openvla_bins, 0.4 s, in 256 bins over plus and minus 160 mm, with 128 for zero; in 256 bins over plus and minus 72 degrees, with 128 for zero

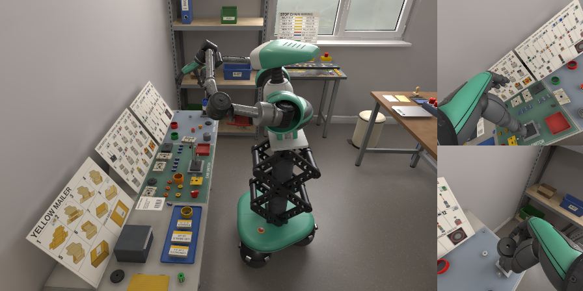R -120 -433 1884, -36 84 41, -31 -52 80, 29, tips 16 16 124, 15 78 125, 6 44 69, -9 41 62, -21 40 56. L -146 -311 1430, 1 84 55, 100 2 -6, 96, tips 15 12 123, 21 -106 124, 4 -106 125, -13 -107 122, -28 -104 102. Base. Camera 942, -1 -84 -55

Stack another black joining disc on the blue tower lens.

144 113 146 128 128 128 39 128 128 128 128 128 128 128 128 128 128 128 128 128 128 128 128 128 128 128 128 128 255 128 128 128 128 128 128 128 128 128 128 128 128 128 128 128 128 128 128
